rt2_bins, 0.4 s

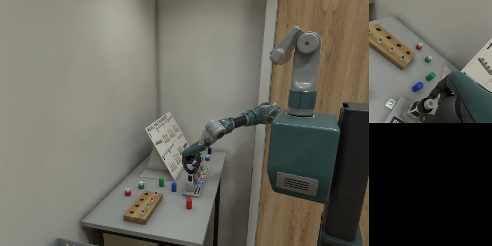R 484 -150 111, 0 0 -100, 97 25 0, 12, tips 16 26 125, 15 61 125, 7 45 70, -10 42 62, -21 41 56. Base. Camera 1 799 617, 46 -85 -26, -88 -48 1

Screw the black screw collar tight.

0 128 128 128 128 128 128 209 122 125 128 135 130 128 128 128 128 128 128 128 128 128 128 128 128 128
